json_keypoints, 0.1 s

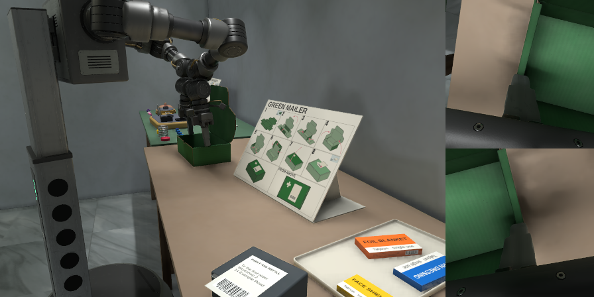R 429 -154 870, 5 -15 -99, -23 -97 13, 0. L 481 73 870, 12 10 -99, -22 -97 -12, 0. Base. Camera -247 -1273 1200, 54 80 -26, 83 -56 -2
{"right": {"points": [422.0, -136.3, 988.7, 430.9, -144.2, 868.9, 426.3, -163.5, 871.5]}, "left": {"points": [466.1, 61.3, 988.8, 478.5, 63.6, 869.1, 482.8, 83.0, 871.6]}, "base": [0.0, 0.0, 0.000]}

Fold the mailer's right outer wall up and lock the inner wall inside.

{"right": {"points": [422.3, -146.0, 1017.3, 435.2, -132.7, 896.3, 424.4, -180.4, 899.8]}, "left": {"points": [469.5, 69.9, 1015.4, 477.3, 53.7, 894.6, 487.1, 97.5, 897.7]}, "base": [0.1, 0.0, 0.000]}
